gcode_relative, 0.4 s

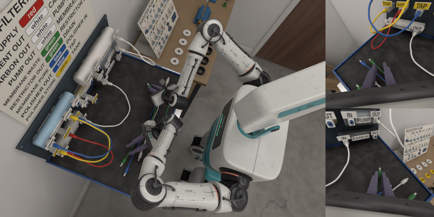R 488 -138 48, 58 -41 -71, -57 -82 0, 12. L 458 190 51, 52 48 -71, 68 -74 0, 24. Base. Camera 343 349 1030, 5 -38 -92, -93 -36 10

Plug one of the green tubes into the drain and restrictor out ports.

T1 G91 G1 X0.0 Y0.0 Z0.0 A0.0 B0.0 C0.0 S0.0
T2 G91 G1 X4.4 Y18.5 Z-5.7 A0.0 B0.0 C14.6 S21.4
